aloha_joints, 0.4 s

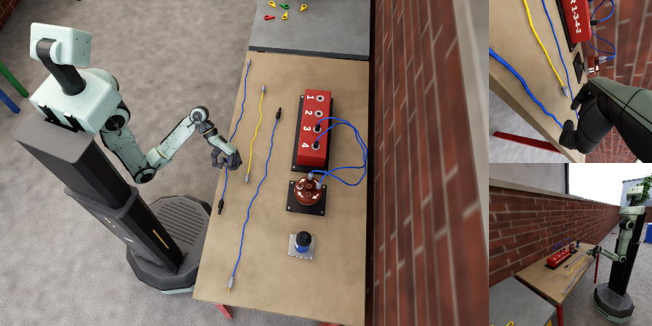R joints 33 -7 128 -58 -106 10, 223 -314 913, -64 -14 -76, 17 -99 4, 15, tips 23 33 129, 23 80 131, 8 52 90, -13 48 79. Torso joints 646. Base. Camera -394 -768 2345, 42 24 -88, 41 -91 -6
[0.569, -0.119, 2.228, -1.007, -1.842, 0.172, 0.13, 0.023, 0.033, 0.129, 0.023, 0.080, 0.131, 0.008, 0.052, 0.090, -0.013, 0.048, 0.079, 0.646, 0.000, 0.000, 0.000]

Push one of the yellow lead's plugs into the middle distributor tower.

[0.593, -0.140, 2.194, -1.009, -1.798, 0.193, 0.13, 0.022, 0.033, 0.129, 0.023, 0.080, 0.131, 0.008, 0.052, 0.090, -0.013, 0.048, 0.080, 0.646, 0.000, 0.000, 0.000]
